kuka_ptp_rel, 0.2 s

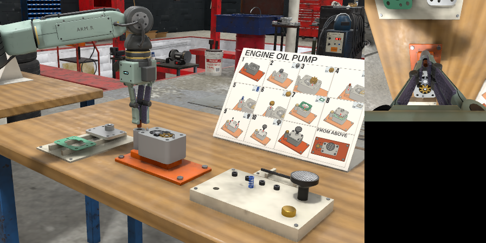R joints -79 101 83 85 -101 -98 57, 686 323 117, 0 -1 -100, 90 43 -1, 9. Torso joints 617. Base. Camera 334 -716 420, 40 87 -28, 91 -41 1

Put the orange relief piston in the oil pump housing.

PTP_REL {A1 -0.06, A2 -0.23, A3 0.12, A4 0.15, A5 0.21, A6 0.16, A7 -0.03}
GRIP(5.1)
